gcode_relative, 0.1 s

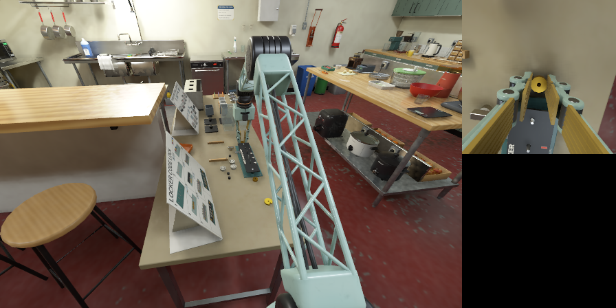R 919 -437 26, 0 0 -100, -38 -92 0, 24. Base. Head -31 36. Camera 55 165 680, 69 -41 -59, -51 -86 0

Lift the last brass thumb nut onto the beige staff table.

G91 G1 X0.0 Y0.0 Z0.0 A0.0 B0.0 C-0.1 S39.3
